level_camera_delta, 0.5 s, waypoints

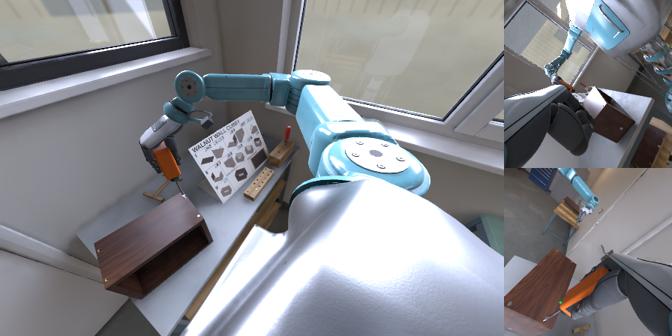R -246 333 339, -12 99 -7, -83 -14 -54, 38, tips 12 12 128, 23 66 129, 3 64 135. L -508 388 -47, 12 93 35, -75 32 -58, 0, tips 21 -44 81, 17 -48 124, 6 -43 74. Base. Head -57 46. Camera 1476, 0 71 70, 100 0 0

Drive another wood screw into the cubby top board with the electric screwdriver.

R500511501500500500485t500516500i499491499m501487496 L500500500t501499500i500500500m500500500 B500500500 E501500
